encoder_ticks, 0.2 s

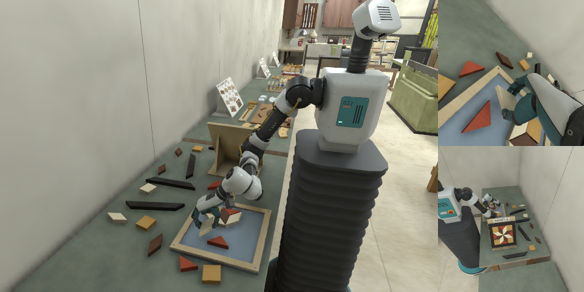R joints -12 30 111 -7 -96 89, 315 -463 71, 0 0 -100, 13 -99 0, 36, tips 15 22 124, 23 72 126, 7 73 125, -10 42 56, -22 42 51. Torso joints 418. Base. Camera 1023 -255 745, -88 -21 -43, -23 97 1
1912,2394,3309,1963,952,3060,36,15,22,124,23,72,126,7,73,125,-10,42,56,-22,42,51,418,0,0,2048

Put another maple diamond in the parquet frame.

1944,2319,3298,1888,883,3088,21,16,35,121,23,65,124,6,66,123,-10,42,56,-21,41,52,418,0,0,2048
